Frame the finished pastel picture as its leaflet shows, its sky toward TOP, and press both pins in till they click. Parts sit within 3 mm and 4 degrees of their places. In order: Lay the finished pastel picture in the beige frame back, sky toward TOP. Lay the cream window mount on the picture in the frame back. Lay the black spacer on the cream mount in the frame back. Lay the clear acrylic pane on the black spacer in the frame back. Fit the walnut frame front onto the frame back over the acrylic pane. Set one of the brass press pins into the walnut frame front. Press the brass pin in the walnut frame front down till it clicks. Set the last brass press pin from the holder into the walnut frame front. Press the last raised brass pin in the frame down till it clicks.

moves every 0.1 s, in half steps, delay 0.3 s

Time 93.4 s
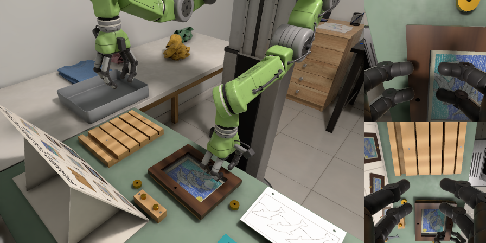C535 R453587428501600500569499573038t518473646i518527646m482527646r482473647e496547487 L529642387500600503428502431026t519521630i518479630m482480630r482521631e581563440

L417500436t500499499i500502499m500502499r500498499
L416498437496496502500t500501502i500495503m500495503r500505503
L418498438
L422500440496498502500
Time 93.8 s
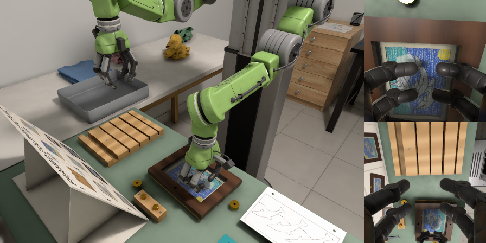C535 R453588427501600500569499573038t518473646i518527646m482527646r482473647e496547487 L513641374500600502429502429014t519517629i518487628m482487628r482514628e567563426

L435500449
L449498460497498504500m500499500
L471498476
L487498491
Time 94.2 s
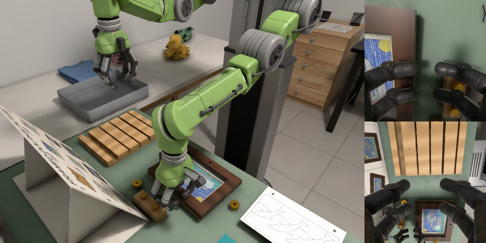C535 R453587428500600500569499573038t518473646i518527646m482527646r482473647e496547488 L495642360501600501431501428020t519518631i518482630m482483630r482518630e549558410

hold
hold
hold
hold
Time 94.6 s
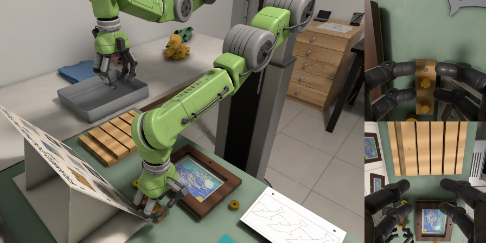C535 R453588427501600500569499573038t518473646i518527646m482527646r482473647e496547488 L487642354500600500431500427020t519518631i518482630m482482631r482518631e542554404

L502504499
L502508499499498498500
L503510501
L503510501500500500500
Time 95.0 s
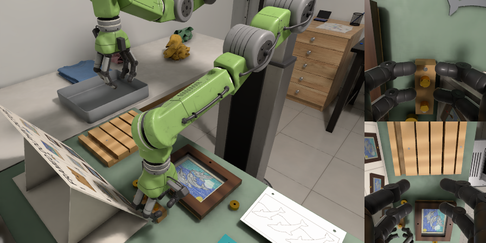C535 R453587428501600500569499573038t518473646i518527646m482527646r482473647e496547488 L487642354499600500431499427020t519518631i518482630m482482631r482518631e542554404

L503510501
L503506501
hold
hold
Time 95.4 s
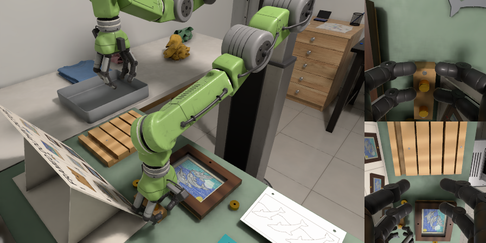C535 R453588428501600500569499573038t518473646i518527646m482527646r482473647e496547488 L487644354500600500432500427020t519518631i518482630m482482631r482518631e541554403

Lt500497500i500503500m500503500r500497500
Lt500495500i500505500m500505500r500495500
Lt500495500i500505500m500505500r500495500
Lt500496500i500505500m500505500r500495500
Lt500497500i500505500m500505500r500495500
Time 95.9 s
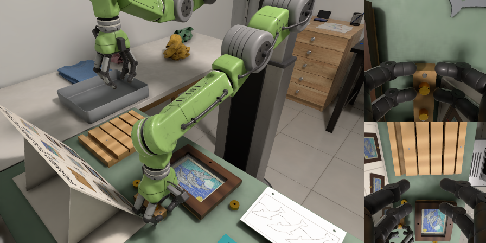C535 R453588428501600500569499573038t518473646i518527646m482527646r482473647e496547488 L487645354500600500432500427019t519517631i518482631m482482631r482518631e541554403

Lt500497500i500505500m500505500r500495500
L502500504t500497500i500505500m500500499r500500499
Lt500496500i500505500m500500499r500500499
Lt500496500i500504500
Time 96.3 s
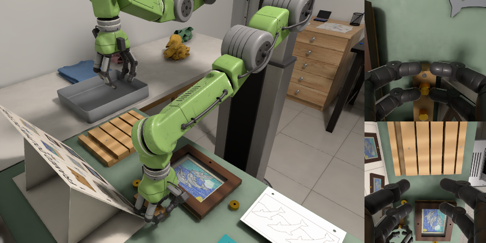C535 R453588428501600500569499573038t518473646i518527646m482527646r482473647e496547488 L487645354500600500432500427007t519512631i518489631m482487631r482512631e541554403

Lt500496500i500503500
Lt500500499i500502499m500503499r500498499
Lt500500498i500503497m500504498r500497498
hold
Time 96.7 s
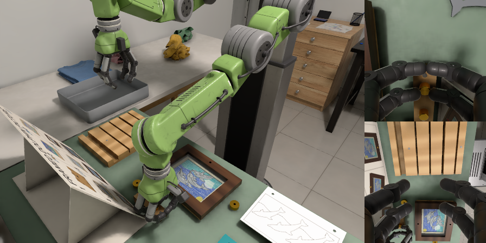C535 R453588428501600500569499573038t518473646i518527646m482527646r482473647e496547488 L487645354500600500432500427000t519507631i518494631m482487631r482512631e541554403

hold
Li500502499
hold
L503492501
L503484501
L501474502
L502466504
L505464506
L511468513
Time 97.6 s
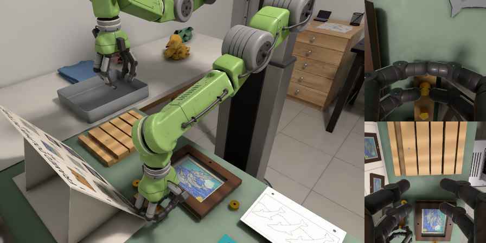C535 R453588428501600500569499573038t518473646i518527646m482527646r482473647e496547488 L487644354500600500432500427000t519508630i518495630m482487630r482513630e541554403

L519480524
L527492536
L533500544
L535500545
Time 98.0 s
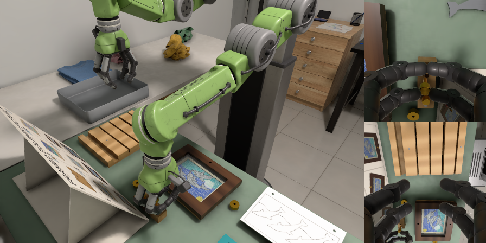C535 R453588428501600500569499573038t518473646i518527646m482527646r482473647e496547488 L488637355500600500432499427000t519508630i518495630m482487630r482513630e544554406

L535502543
L531504541e527508529
L522502532e519502522
L514500520
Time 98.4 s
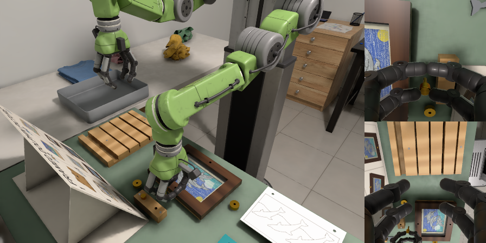C535 R453588428501600500569499573038t518473646i518527646m482527646r482473647e496547488 L495636363499600499432499427000t519508630i518495630m482487630r482513630e552558414

L509502509
hold
hold
L501498502
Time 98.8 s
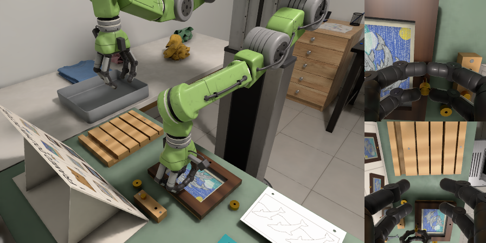C535 R453588428501600500568499573038t518473646i518527646m482527646r482473647e496547488 L499637370500600500432499427000t519508630i518495630m482487630r482513630e557560420

hold
L502500504
hold
L503504501
L503506501
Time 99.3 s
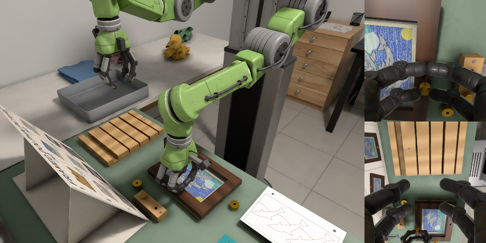C535 R453588428501600500569499573038t518473646i518527646m482527646r482473647e496547488 L500637370500600500432500427000t519508630i518495630m482487630r482513630e558560420

L503508501
L501508502
L501512502
L501514502
